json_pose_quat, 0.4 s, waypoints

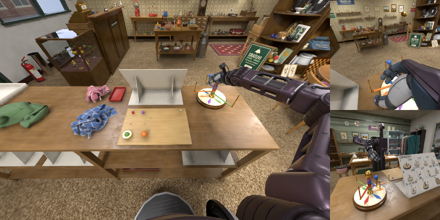R 637 -371 235, 50 50 -71, 70 -71 0, 34, tips 13 16 104, 20 63 105, 5 62 105, -9 34 56, -18 33 50. Base. Head -10 47. Camera 129 -17 589, 67 -12 -73, -17 -98 0
{"arm": {"position": [0.637, -0.371, 0.235], "rotation": [0.145, -0.854, -0.352, -0.353], "gripper": 0.034, "thumb": [0.013, 0.016, 0.104], "index": [0.020, 0.063, 0.105], "middle": [0.005, 0.062, 0.105], "ring": [-0.009, 0.034, 0.056], "little": [-0.018, 0.033, 0.050]}, "base": [0.000, 0.000, 0.000], "head": [-0.174, 0.820]}

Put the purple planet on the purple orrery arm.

{"arm": {"position": [0.638, -0.227, 0.174], "rotation": [0.167, -0.833, -0.399, -0.345], "gripper": 0.035, "thumb": [0.012, 0.016, 0.104], "middle": [0.005, 0.062, 0.106], "little": [-0.018, 0.033, 0.049]}}
